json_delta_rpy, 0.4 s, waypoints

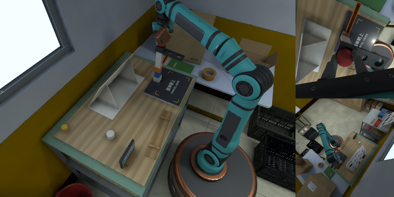R 604 -261 340, 0 0 -100, -83 -56 0, 37. Base. Camera 297 618 959, 25 -58 -78, -90 -43 4

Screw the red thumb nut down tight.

{"arm": {"position": {"x": -0.5, "y": 0.6, "z": -0.4}, "rotation": {"roll": 0.1, "pitch": -0.4, "yaw": -60.0}, "grip": 0.26}, "base": {"forward": 0.2, "left": 0.2, "turn_left": 0.0}}
